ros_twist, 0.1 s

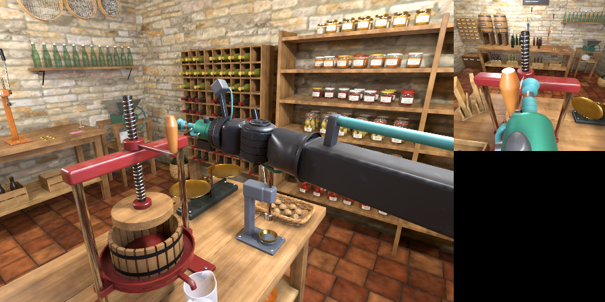R 926 748 1281, 63 77 7, 74 -63 25, 40. Camera 355 717 1403, 94 -12 -32, -14 -99 -2

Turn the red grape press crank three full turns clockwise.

twist: {linear: {x: -0.053, y: -0.116, z: 0.036}, angular: {x: 0.00, y: 0.00, z: 0.00}}
gripper: {position: 0.040}
